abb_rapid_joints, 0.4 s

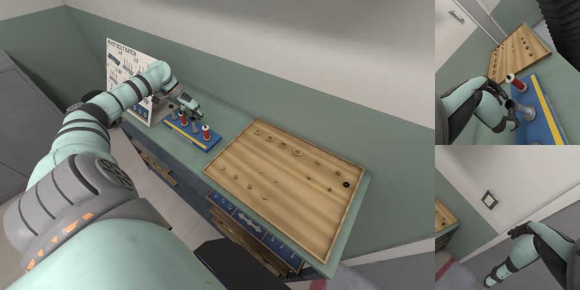R joints 104 99 -51 106 140 -117 75, 406 -351 507, 0 0 -100, 100 0 0, 81, tips 13 -10 103, 18 89 104, 3 90 105. L joints 21 73 -14 71 139 -94 -52, 430 497 93, -1 0 -100, -39 92 1, 12, tips 14 -22 91, 14 -57 92, 6 -36 61. Torso joints 280. Base. Head 40 47. Camera 99 52 582, 45 44 -77, 64 -76 -6
T_ROB_R: MoveAbsJ [103.6,99.2,-51.3,105.6,139.7,-116.8,74.6], vmax, fine, tool0;
T_ROB_R: g_MoveTo 80.6;
T_ROB_R: Set_thumb [12.6,-10.4,103.3];
T_ROB_R: Set_index [17.8,89.0,104.3];
T_ROB_R: Set_middle [3.4,89.6,105.3];
T_ROB_L: MoveAbsJ [20.8,73.3,-13.9,70.8,139.0,-94.0,-52.1], vmax, fine, tool0;
T_ROB_L: g_MoveTo 12.2;
T_ROB_L: Set_thumb [14.1,-21.8,90.9];
T_ROB_L: Set_index [14.2,-56.8,91.8];
T_ROB_L: Set_middle [5.7,-36.4,60.8];
Set_torso [279.8];
Set_base [0.0,0.0,0.0];
Set_head [40.2,46.9];

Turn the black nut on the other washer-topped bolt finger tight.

T_ROB_R: MoveAbsJ [103.5,99.0,-51.3,105.4,139.4,-116.7,74.5], vmax, fine, tool0;
T_ROB_L: MoveAbsJ [1.0,86.5,-11.9,95.0,106.7,-45.1,-5.0], vmax, fine, tool0;
T_ROB_L: g_MoveTo 12.3;
T_ROB_L: Set_thumb [14.0,-22.0,90.9];
T_ROB_L: Set_middle [5.7,-36.2,62.2];
Set_base [0.0,-0.2,0.0];
